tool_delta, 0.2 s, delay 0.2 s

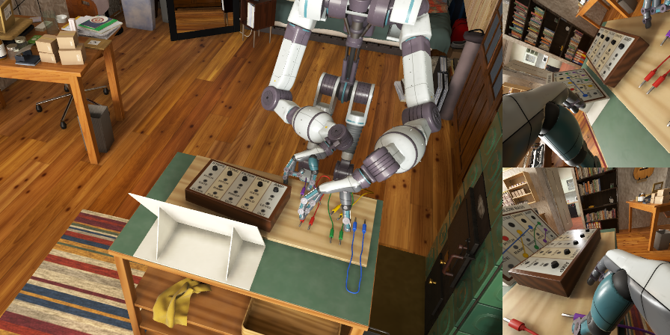R 238 1198 1293, -23 74 -64, -94 0 34, 49, tips 21 10 153, 21 105 154, 9 54 92. L 282 1039 953, -18 86 -47, 93 0 -36, 119, tips 21 14 152, 30 -130 154, 6 -130 154. Base. Camera 2044, 3 66 75, 100 -4 0

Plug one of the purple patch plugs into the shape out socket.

R495500509502500500499t500500500i500501501m500500500 L500500500t500500500i500500500m500500500 B500500500
